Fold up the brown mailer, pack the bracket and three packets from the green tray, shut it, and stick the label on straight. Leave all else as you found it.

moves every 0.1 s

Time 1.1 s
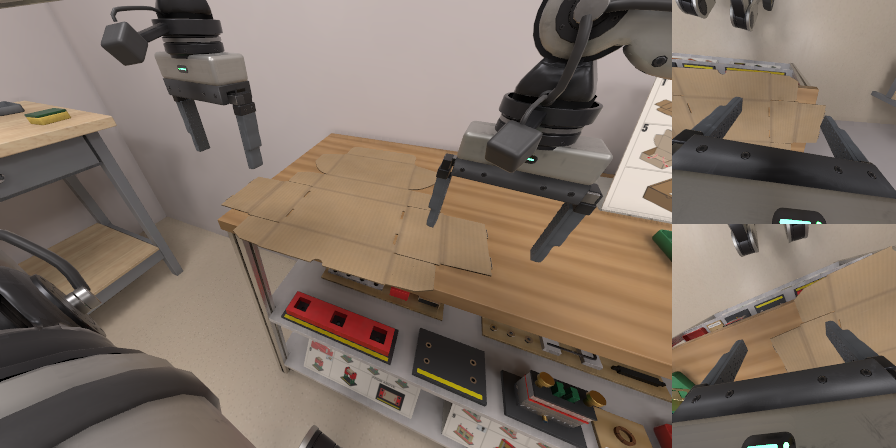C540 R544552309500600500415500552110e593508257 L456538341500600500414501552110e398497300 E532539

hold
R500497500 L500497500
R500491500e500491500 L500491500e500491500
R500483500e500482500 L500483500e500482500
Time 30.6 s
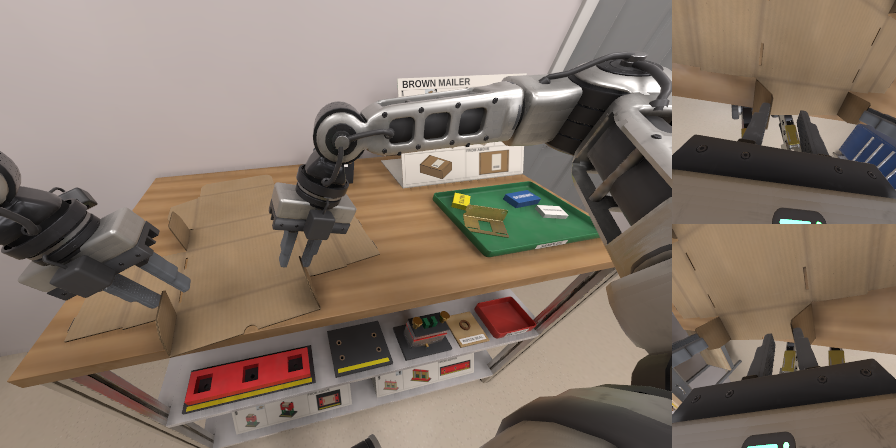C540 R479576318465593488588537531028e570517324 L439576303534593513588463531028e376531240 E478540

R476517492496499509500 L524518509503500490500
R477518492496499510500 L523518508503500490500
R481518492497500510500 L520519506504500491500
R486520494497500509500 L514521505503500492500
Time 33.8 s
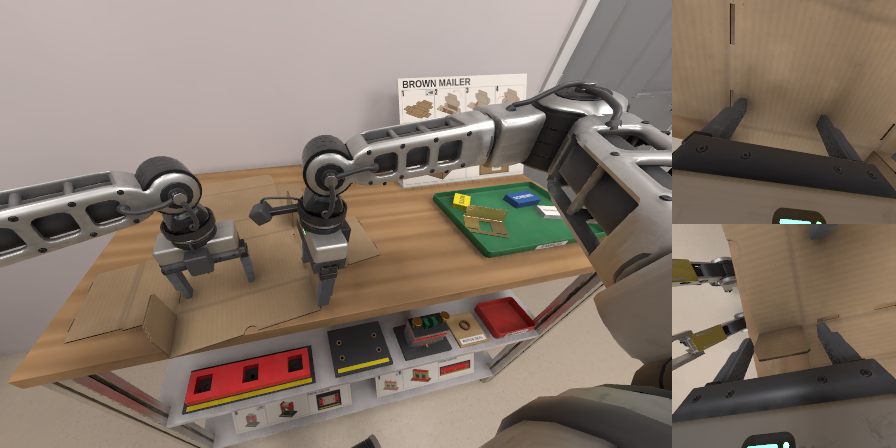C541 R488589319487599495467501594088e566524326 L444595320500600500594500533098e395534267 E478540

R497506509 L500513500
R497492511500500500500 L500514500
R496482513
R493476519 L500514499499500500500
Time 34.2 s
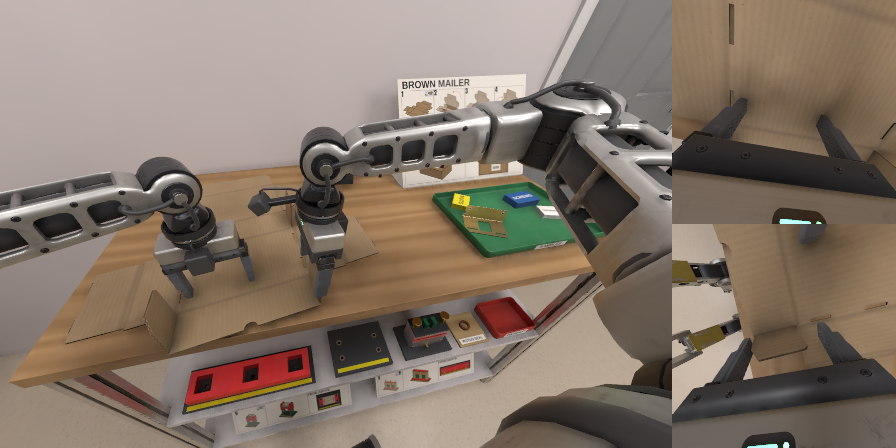C540 R487585323487599494466501594090e566524327 L444595321500600501594500534098e395534268 E478540

R491475524e492488500
R489479531e491487500
R487485535e488492501
R487493537
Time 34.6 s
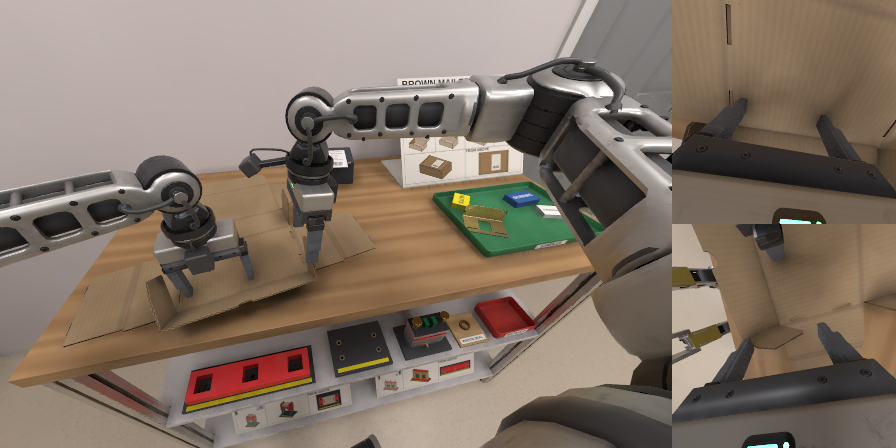C540 R482576334487599494466502594090e561519327 L443594321500600501594500535098e395534268 E478540

R487501537
R489509534
R492513526
R496504513
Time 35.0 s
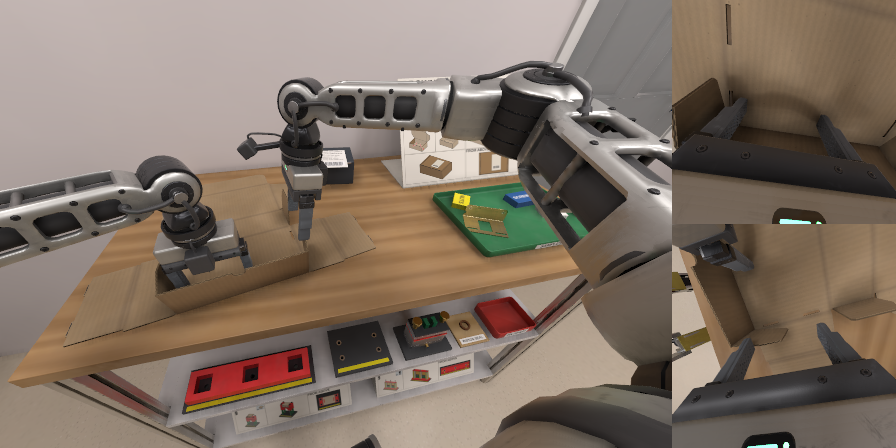C540 R478576345487599493467502594088e555520328 L444595321500600501594500535098e395534268 E478540

R499491504
R497484507
R494486517
R488495533
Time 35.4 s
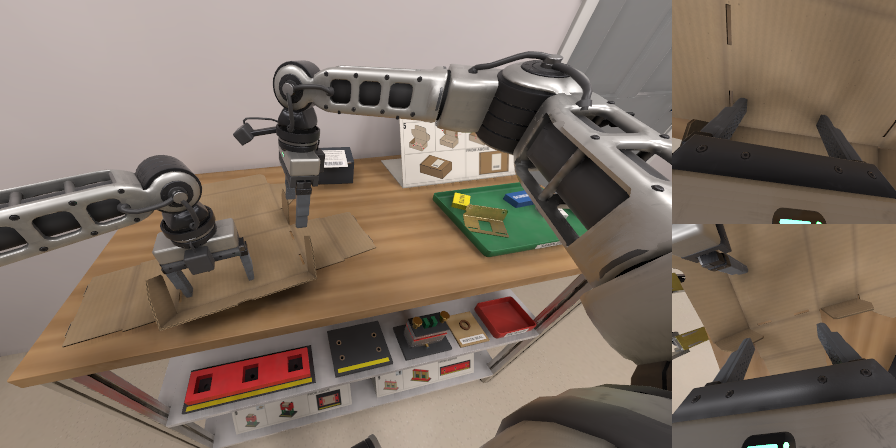C540 R477571350487599495466500594088e553519328 L443594321500600501594500535098e395534268 E478540

R484502545
R483506547
R483506545
R488505533
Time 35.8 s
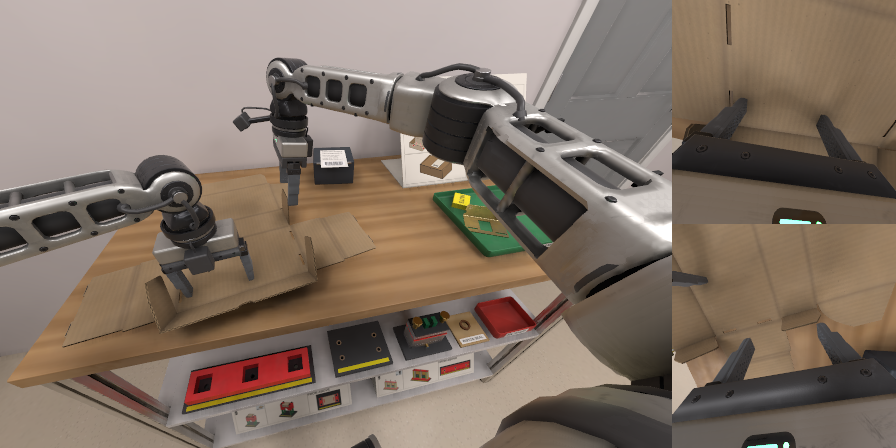C540 R470572369487599495466501594088e536521328 L444594321500600501594500535098e395534268 E478540

R494503516
hold
hold
hold
hold
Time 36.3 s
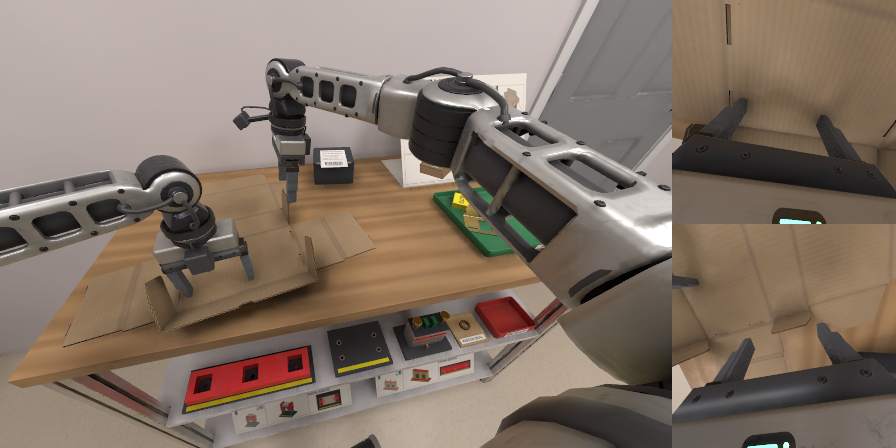C540 R470573371487599495466500594088e532522327 L443594321500600501594500535098e395534268 E478540

hold
R499502502
hold
hold
hold
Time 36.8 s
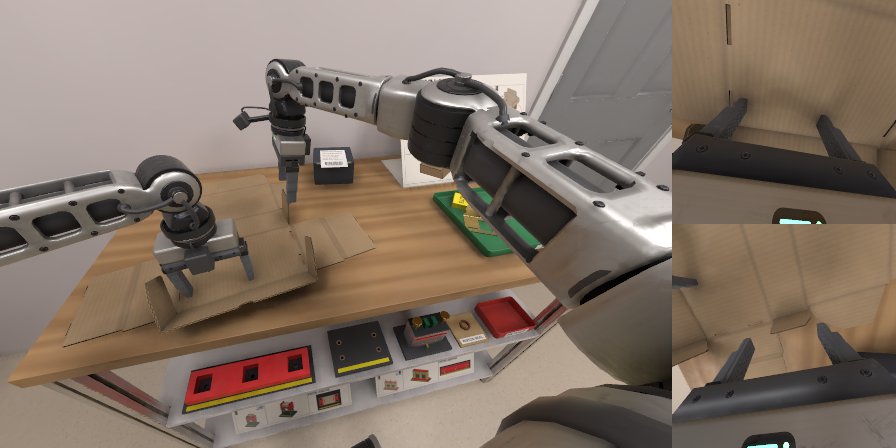C540 R469573371487599495466500594088e531522327 L443594321500600501594500535098e395534268 E478540

R497517502500499500500
R495533502500497500500
R494541503500496500500
R494536502500497500500
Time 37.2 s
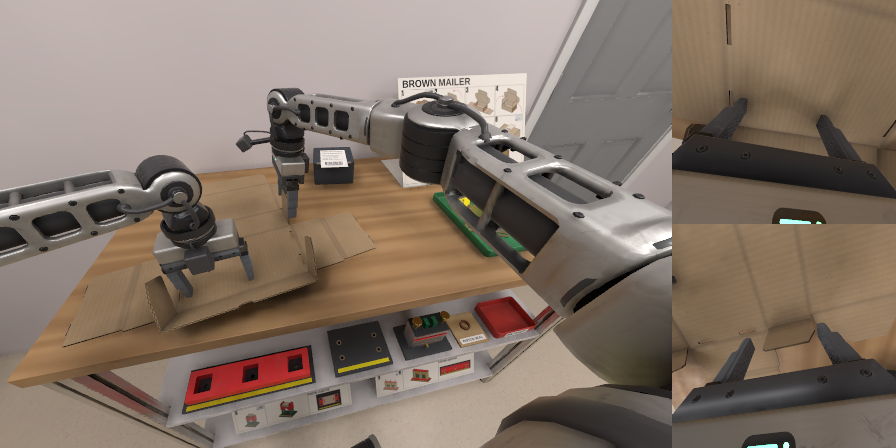C540 R468586371487599495463500593088e529528327 L444594321500600501594500535098e395534268 E478540

R498523498
R501507494
R503494492501500500500
R503486490501500500500
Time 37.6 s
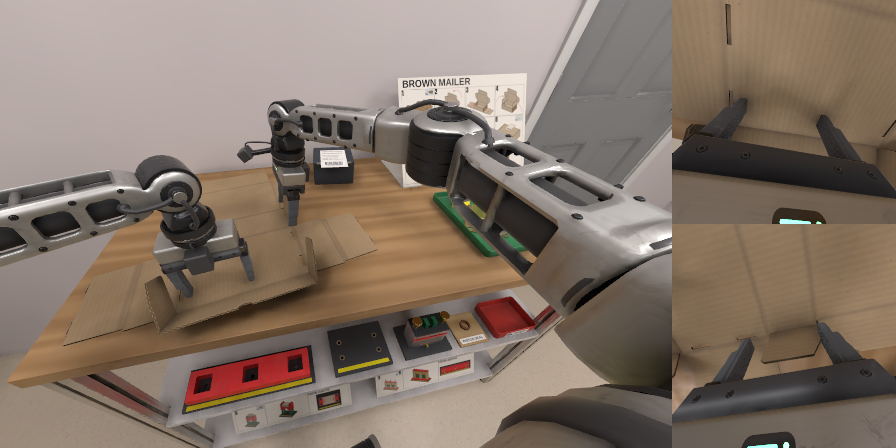C541 R468587369487599497462498593089e532530327 L444594321500600501594500533098e395534268 E478540

R505482487501500501500
R506481484502500501500
R507482481502500501500
R508485478502500501491e525486501
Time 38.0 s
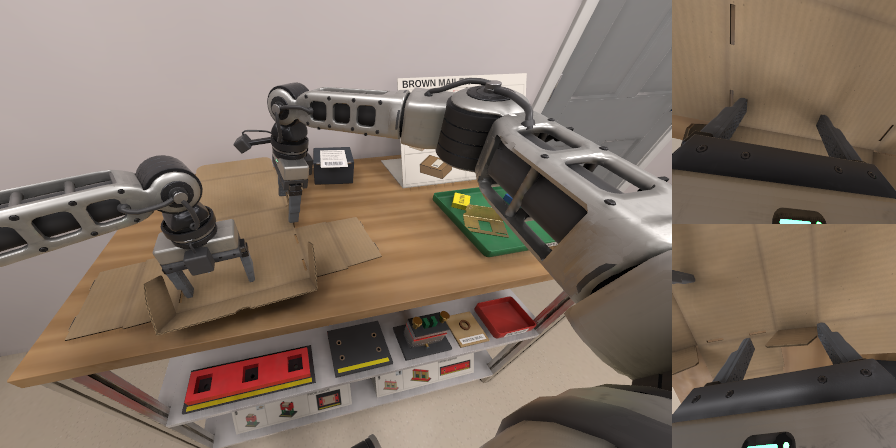C540 R471579363484599502463492593090e542525329 L444594320500600500595500532098e395534268 E478540

R508490479502500501500e522487500
R507495481501500501476
R506503484500500500500
R506510486500501499480
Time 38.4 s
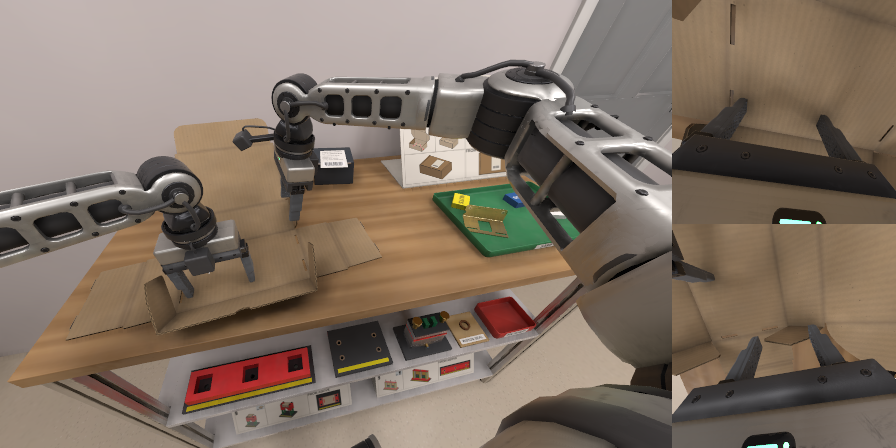C540 R473575357481598508464485592052e550520329 L444595321500600500595500532098e395534268 E478540

R505513488499501499500
R505518490498500499481
R506522490498500498500
R506526491498501498500
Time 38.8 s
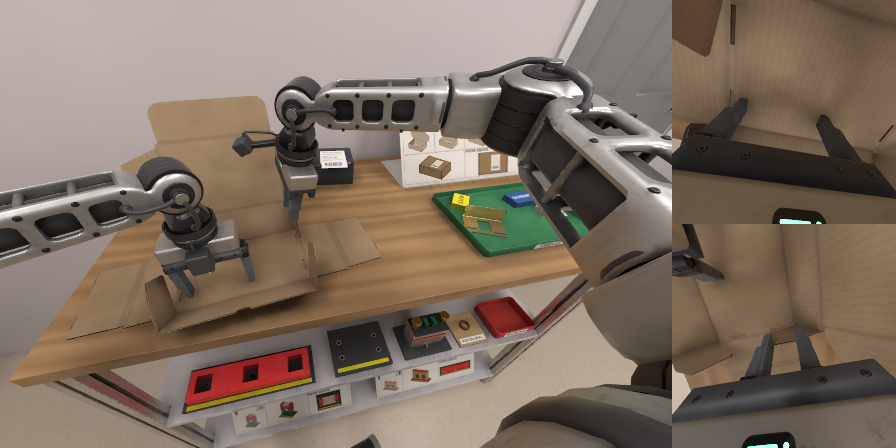C540 R474575353480597512464481592030e554519329 L444595321500600501595500532098e395534269 E478540

R505526495
R504526500
hold
hold
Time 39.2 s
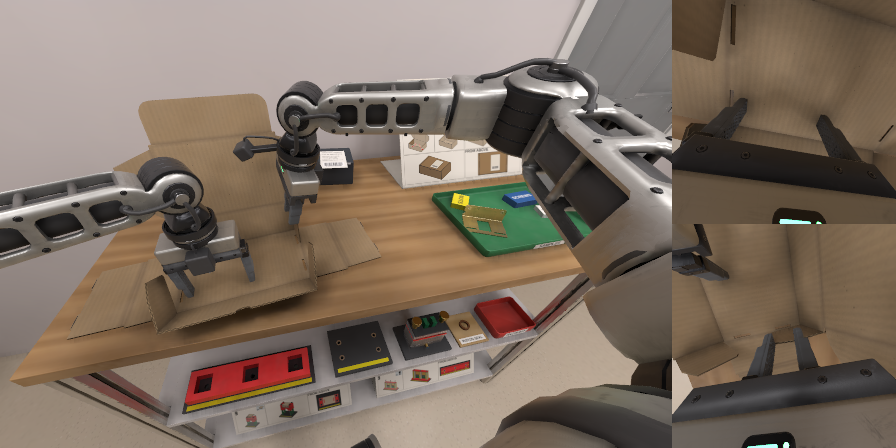C540 R474576351479597512465481592027e555520329 L444595321500600501595500532098e395534269 E478540

hold
R504524500496502498494
R505524496496504498500
R505521495497505498500
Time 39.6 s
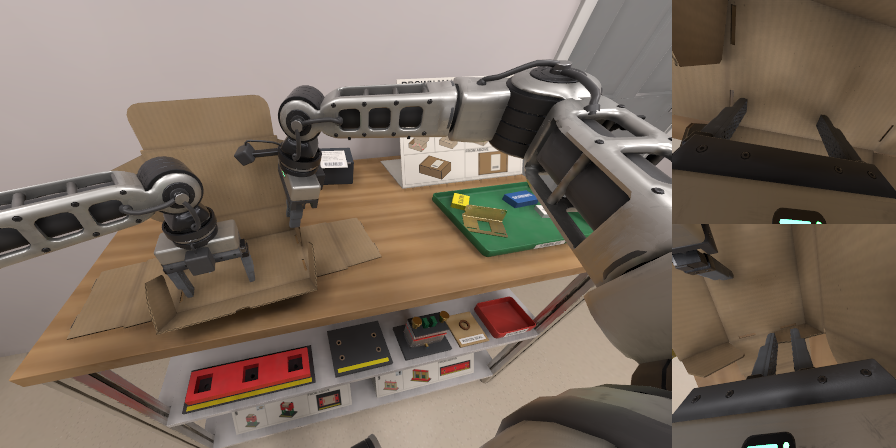C540 R475577349480597511467483593020e556520329 L444595321500600501595500532098e395534269 E478540

R504518496498505498500
R503515499
hold
hold
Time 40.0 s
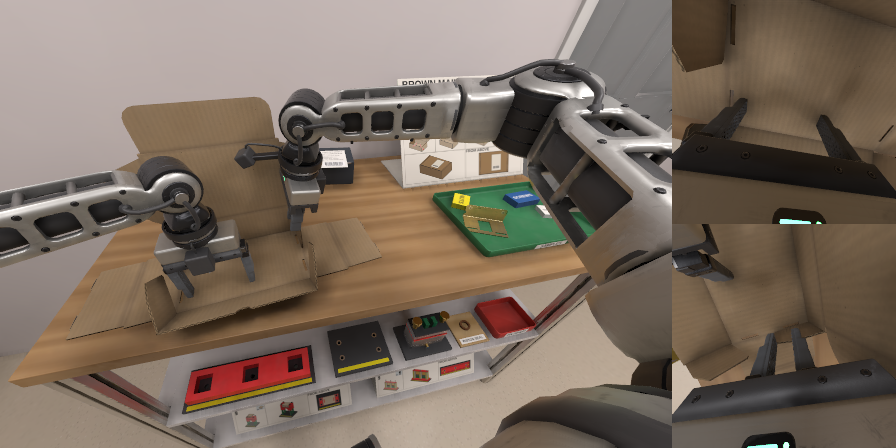C540 R476578347480597513471482594022e557520328 L444595321500600501595500532098e395534268 E478540

R502515500 L497490498499499500500
R501514501 L496465495499500500460
R501515500 L495446494500501499460
L494447492500502500460
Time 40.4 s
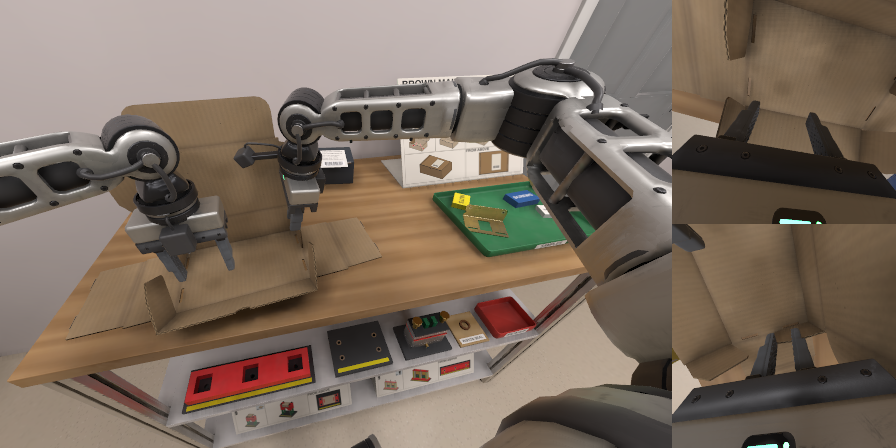C540 R476578347481597512471482594022e557520328 L442579318500600500595500531058e393528266 E478540

L491458492501508500485
L490470491501518499500
L489483491502531498500
L489494491503542498500
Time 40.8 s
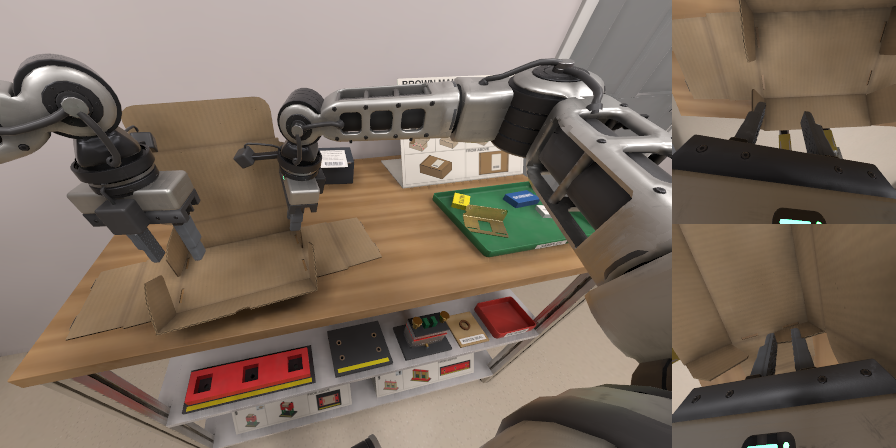C540 R476578347481597512471482594022e557520328 L438567313502600503600498498050e389522261 E478540

L489500491503546499500
L488501490503547499500
L488501489504548498500e486503480
L488502489504548498500e486505479
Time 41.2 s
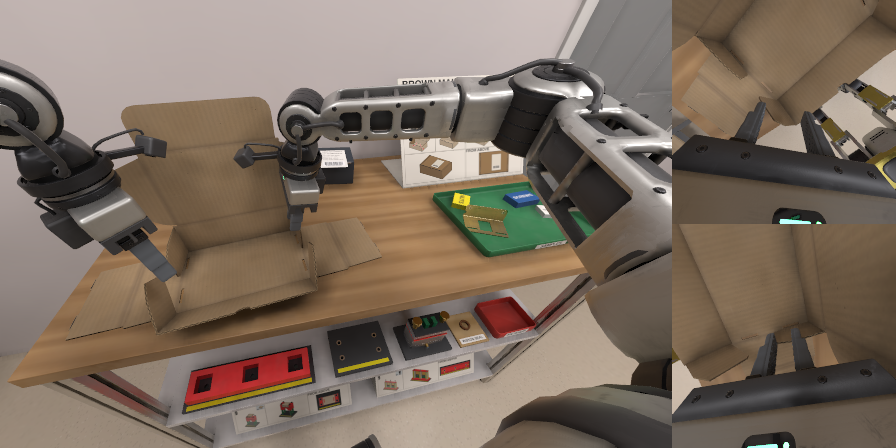C540 R476578347481597512471482594022e557519328 L433567308508600506574498433050e383525253 E478540

L488502489504548498500
L489502490503545498500
L493501494501528499500
L498501499500510500500
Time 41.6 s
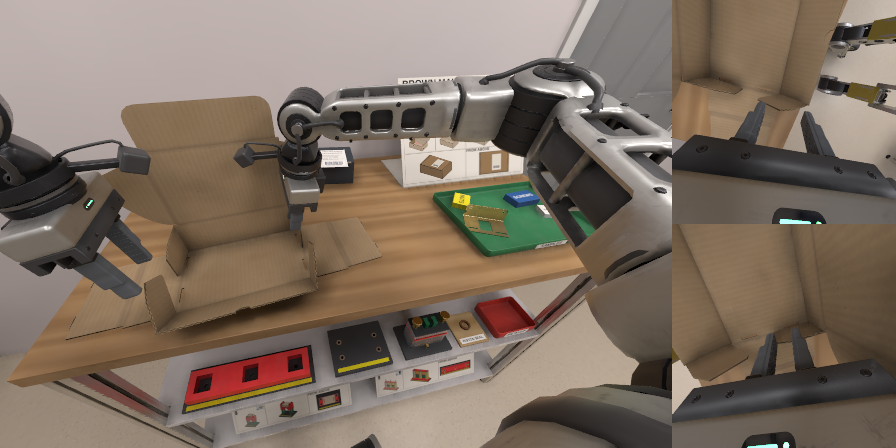C540 R476577347481597512471482594022e557519328 L430566304513599504532500405050e379527247 E478540

hold
hold
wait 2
L499502503
L499503503
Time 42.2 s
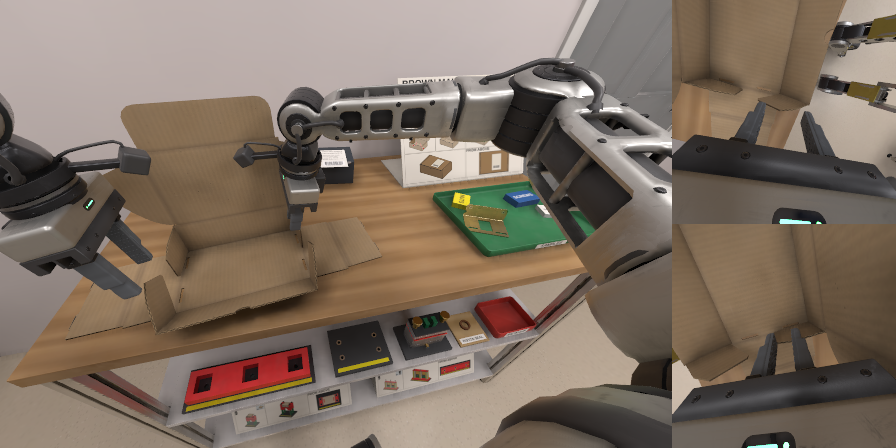C540 R476577347481597512471482594022e557519328 L430566304513599504532500405050e379527247 E478540

hold
hold
hold
L499512502
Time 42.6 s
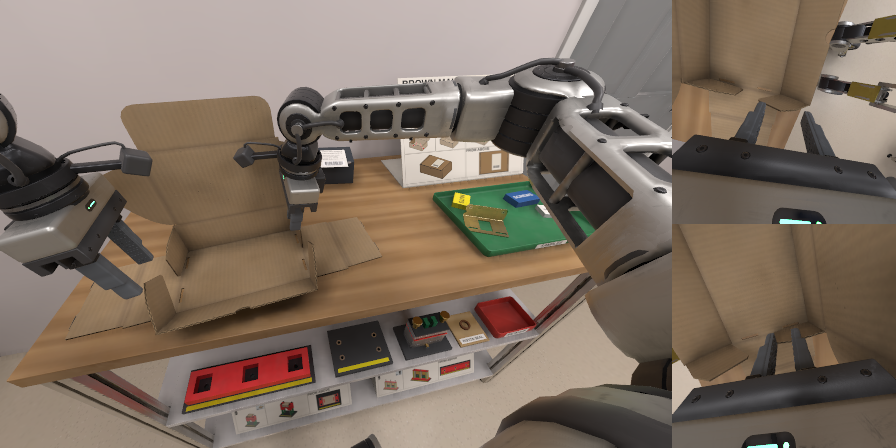C540 R476577347481597512471482594022e557519328 L430567305513599505532500405050e379527247 E478540

L498522503
L497521505
L496512509
L495505514
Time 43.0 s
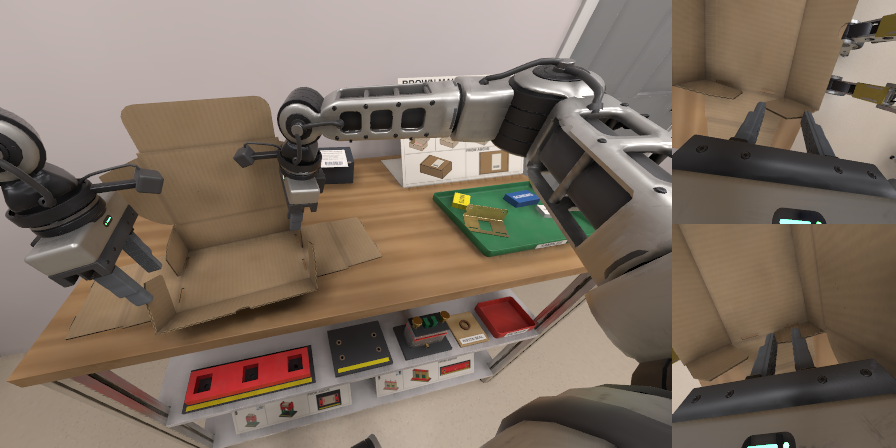C540 R476577347481597512471482594022e557519328 L429574307513599504532500405051e379531247 E478540

L494502519
L493504522
L492506523
L492509522
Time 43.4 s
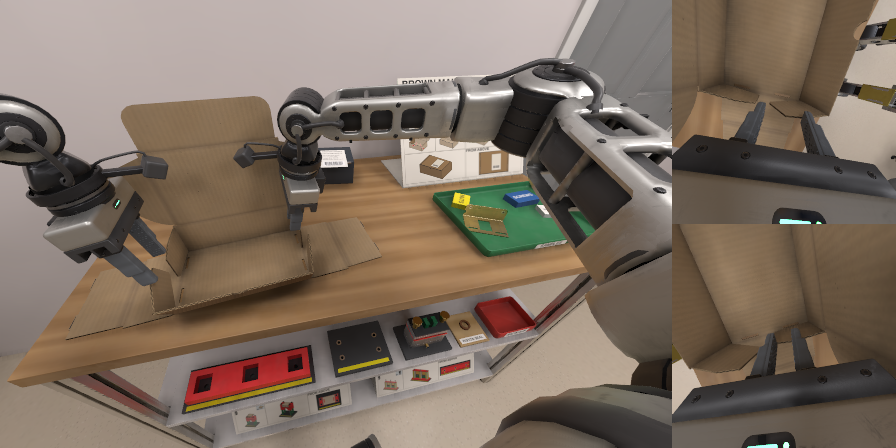C540 R476578347481597513471482594022e557519328 L426574314513599504532500405051e381530252 E478540

L493511521
L494514520
L494516518
L495516514
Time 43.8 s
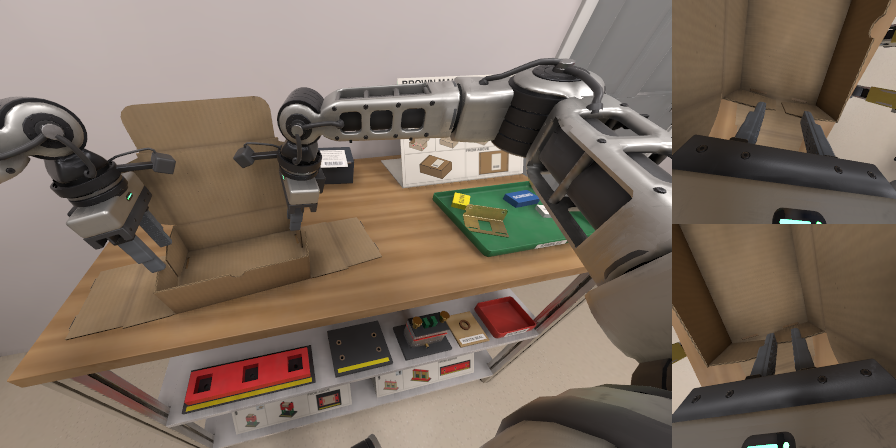C540 R476578347481597513471482594022e557519328 L423576323513599504532500405050e384531256 E478540

L497515509
L499514505
L500513502
L500513501
L500513501
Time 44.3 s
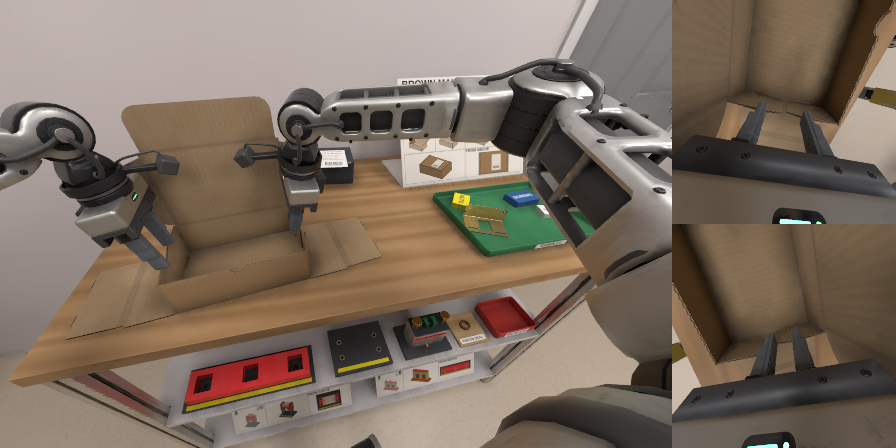C540 R476578347481597513471482594022e557520328 L423578325513599505532501405048e385532258 E478540

hold
L500513501499501500500
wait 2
R502498500496501498538
R507483501496503498500
R523481505495516496500
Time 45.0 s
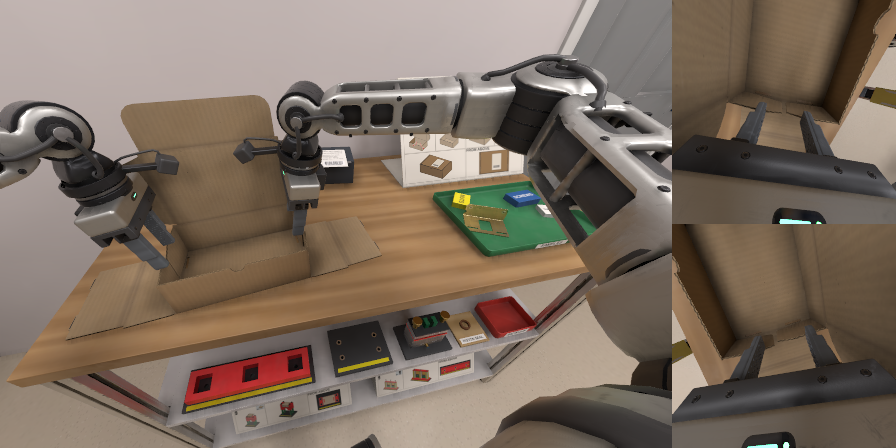C540 R477574347482598511472485595060e558518327 L423577325513599505532501405049e385532257 E478540

R543492505492529493500
R551503506490535491500e525494494
R549509507490537492500e523496494
R539514508491540495500
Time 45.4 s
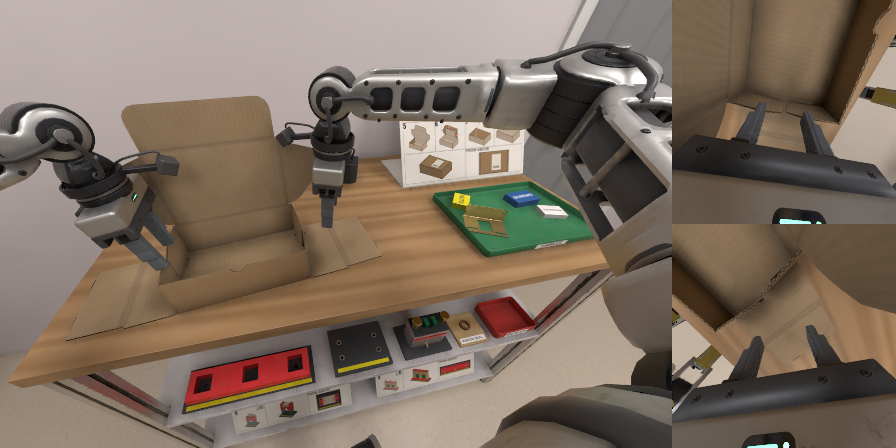C540 R497574349496600503519498598060e567516325 L423578325513599505532501405049e385532257 E478540

R529519509493543499500
R520525510495544502500
R516528511496545503500
R515530512496545503500
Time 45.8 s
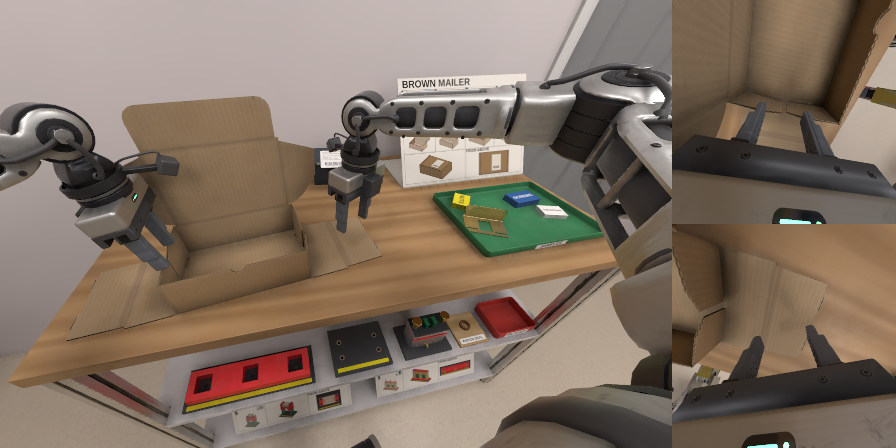C540 R507583352494600497575506566060e575521323 L423578325513599505532501405049e385532257 E478540

R513530511497542503500
R507526507498527502500
R500519503
R495511500
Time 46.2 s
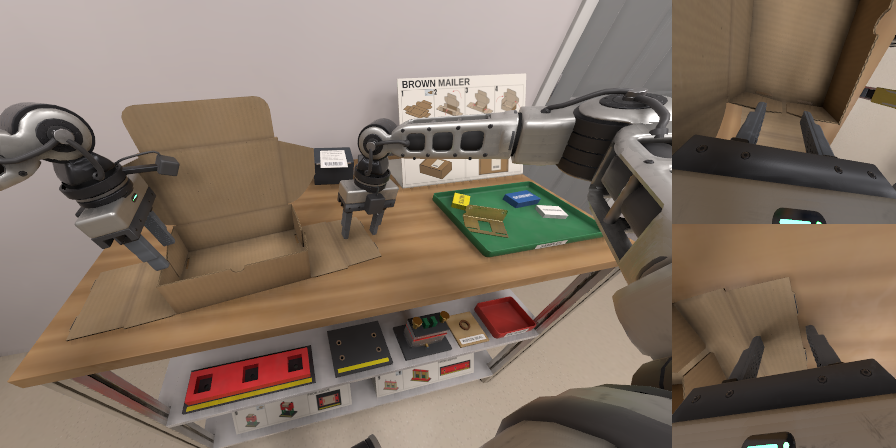C540 R511594355490599497595511531060e578526323 L423578325513599505532501405049e385532257 E478540

R493504499
R491503498
R490502498
R492496498e499496500
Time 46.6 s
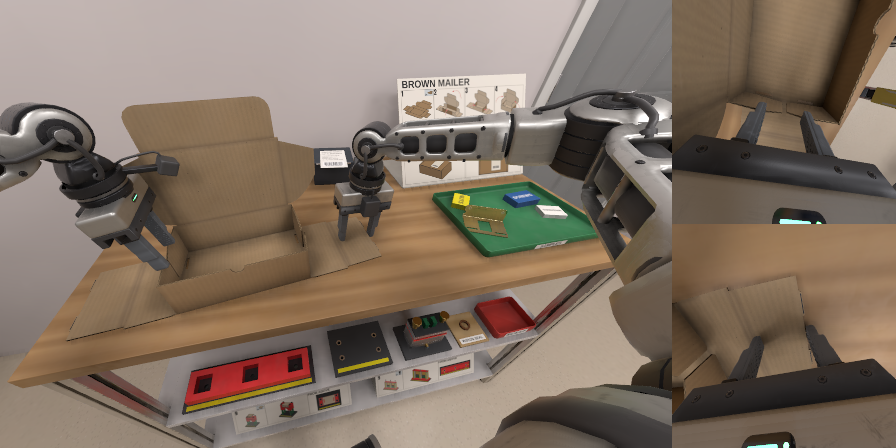C540 R509594354491600497595509531061e576526324 L423578325513599505532501405049e385532257 E478540

R493488499499500503500e500491499
R489477498499500504500e500491499
R484471496499499504500e497491500
R476470493498499504500e491489502
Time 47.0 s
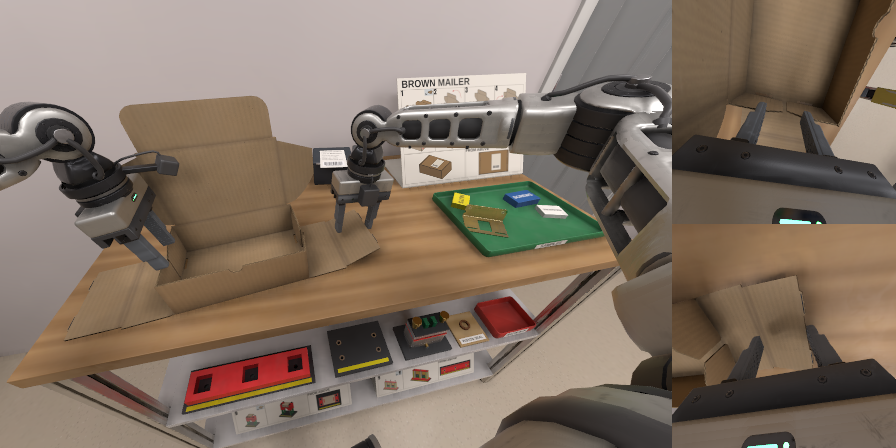C540 R506586354489599497595512530062e576522323 L423578325513599505532501405049e385532257 E478540

R476476493498499504500
R496499500499499503500
R520522508500499501500
R523535509
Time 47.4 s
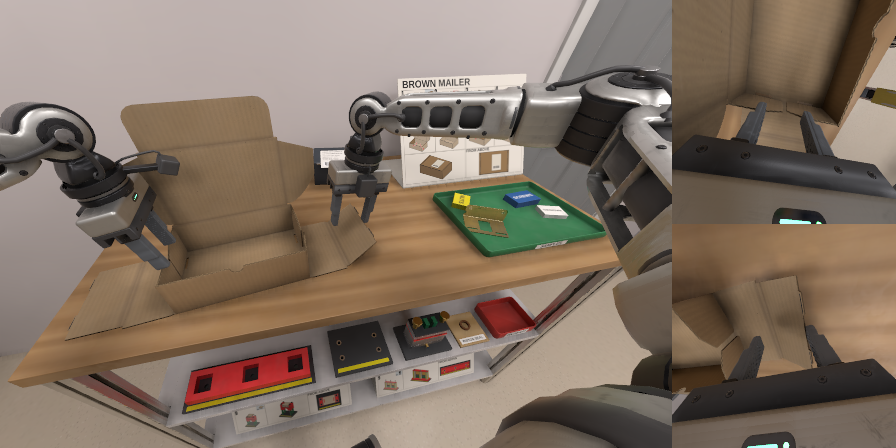C540 R505582353487599496594514530060e577521323 L423578325513599506532501405049e385532258 E478540

R511533505
R497517500
R488499497
R484482496
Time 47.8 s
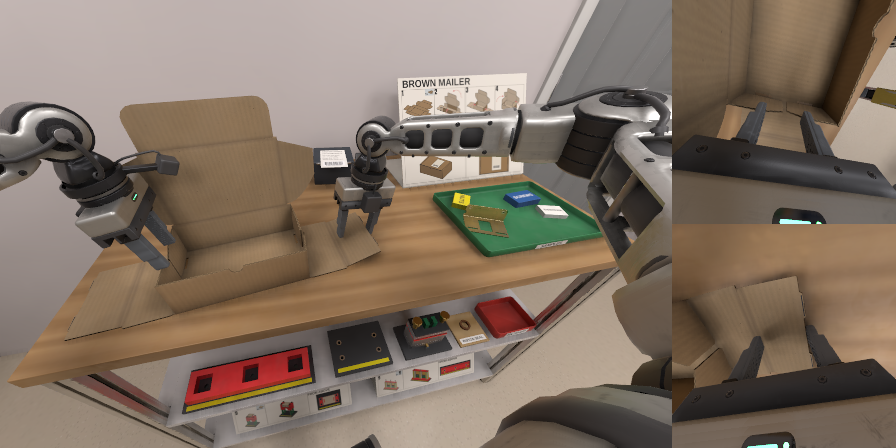C540 R508591354487599496594514531061e577524323 L423578325513599506532501405049e385532257 E478540

R483474495499500502483
R479478494
R479488494499499503471
R488497497
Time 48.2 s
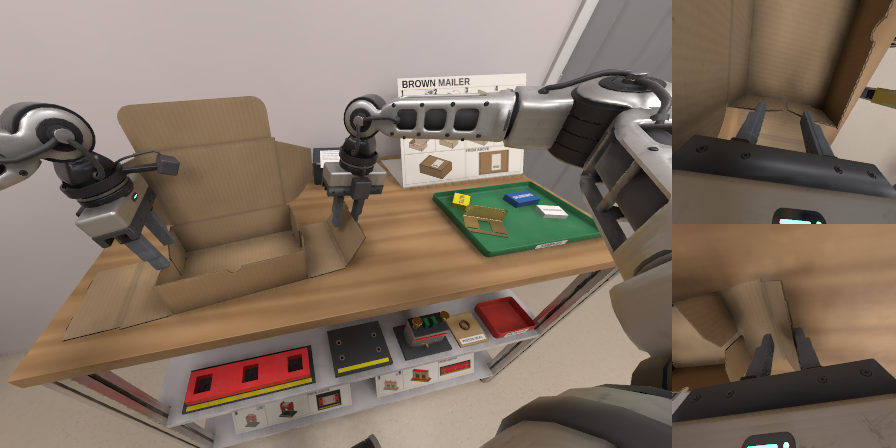C540 R501582352485599495594516531021e574521324 L423578325513599506532501405049e385532257 E478540

R498503500499500502479
hold
hold
hold
